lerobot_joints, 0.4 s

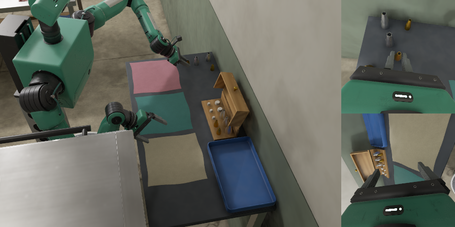R joints 21 14 -8 140 -156 109 -89, 528 -195 993, 68 24 -69, -60 -36 -71, 110. L joints 76 71 -96 126 24 -69 88, 588 375 897, 71 21 -67, 26 -96 -2, 21. Torso joints 609. Base. Camera 751 -1061 2126, -12 65 -75, 99 17 0
{"right_j1.pos": 20.9, "right_j2.pos": 14.1, "right_j3.pos": -7.7, "right_j4.pos": 140.1, "right_j5.pos": -155.6, "right_j6.pos": 108.7, "right_j7.pos": -89.5, "right_grip.pos": 100, "left_j1.pos": 75.7, "left_j2.pos": 71.0, "left_j3.pos": -96.1, "left_j4.pos": 126.1, "left_j5.pos": 24.2, "left_j6.pos": -68.8, "left_j7.pos": 87.7, "left_grip.pos": 19, "t1.pos": 609.1, "forward.pos": 0.0, "left.pos": 0.0, "turn_left.pos": 0.0}

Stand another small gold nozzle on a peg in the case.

{"right_j1.pos": 21.1, "right_j2.pos": 14.1, "right_j3.pos": -7.7, "right_j4.pos": 140.1, "right_j5.pos": -155.6, "right_j6.pos": 108.8, "right_j7.pos": -89.4, "right_grip.pos": 100, "left_j1.pos": 79.4, "left_j2.pos": 62.8, "left_j3.pos": -95.2, "left_j4.pos": 124.8, "left_j5.pos": 28.0, "left_j6.pos": -75.7, "left_j7.pos": 88.8, "left_grip.pos": 16, "t1.pos": 607.9, "forward.pos": 0.0, "left.pos": 0.1, "turn_left.pos": 0.0}
